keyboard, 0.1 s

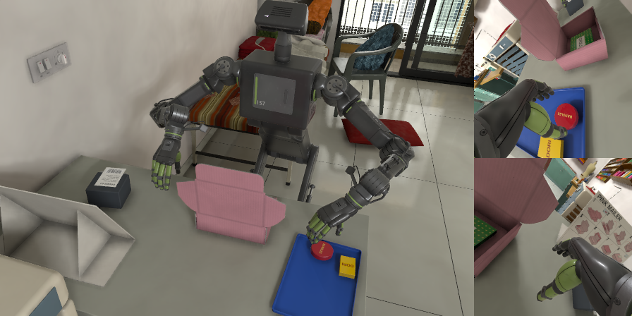R -204 808 1097, -1 100 -7, -28 -7 -96, 94, tips 15 -8 124, 21 101 126, 4 101 126, -13 102 122, -27 99 105. L 290 842 878, -4 100 -1, 98 5 21, 77, tips 15 -2 125, 21 -94 126, 4 -94 125, -13 -96 122, -27 -96 106. Base. Camera 1703, 1 55 84, 100 -3 0

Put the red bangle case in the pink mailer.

R> x1 L> f17 z4
